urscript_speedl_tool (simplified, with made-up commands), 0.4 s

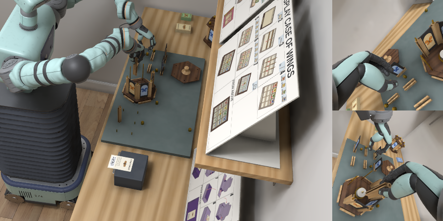R -27 1152 1256, -2 100 0, 72 2 70, 5, tips 12 29 105, 20 45 106, 5 49 105. L 12 1211 1415, 1 100 0, -98 1 17, 20, tips 13 -23 104, 20 -56 106, 5 -56 106. Base. Camera 2199, 7 76 65, 100 -9 0

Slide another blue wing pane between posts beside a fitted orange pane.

right: speedl(in_tool([0.061, 0.172, -0.002, 0.03, 0.00, -1.47]), a=5)
right: rq_move(253)
right: set_thumb([0.000, 0.000, 0.000])
right: set_index([0.000, 0.000, 0.000])
right: set_middle([0.000, 0.000, 0.000])
left: speedl(in_tool([-0.215, 0.097, 0.066, -0.01, 0.00, -0.03]), a=5)
left: rq_move(191)
left: set_thumb([0.000, 0.000, 0.000])
left: set_index([0.000, 0.000, 0.000])
left: set_middle([0.000, 0.000, 0.000])
set_base([0.000, 0.000, 0.000])
